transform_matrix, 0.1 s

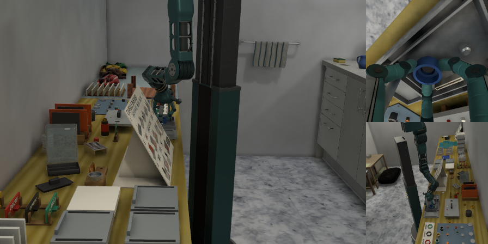R 19 -245 40, -3 -17 -98, 100 -9 -2, 38, tips 0 -27 152, 25 14 151, -24 14 151. Base. Camera 936 1643 620, -46 -84 -27, -88 47 3
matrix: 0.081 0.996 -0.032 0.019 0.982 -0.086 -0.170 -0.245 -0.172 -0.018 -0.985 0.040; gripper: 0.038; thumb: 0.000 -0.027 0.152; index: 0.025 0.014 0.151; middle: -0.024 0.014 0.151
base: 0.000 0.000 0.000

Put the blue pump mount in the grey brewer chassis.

matrix: 0.081 0.996 -0.032 0.019 0.982 -0.086 -0.167 -0.245 -0.169 -0.018 -0.985 0.036; gripper: 0.024; thumb: 0.000 -0.001 0.139; index: -0.006 -0.003 0.133; middle: 0.007 -0.004 0.133
base: 0.000 0.000 0.001
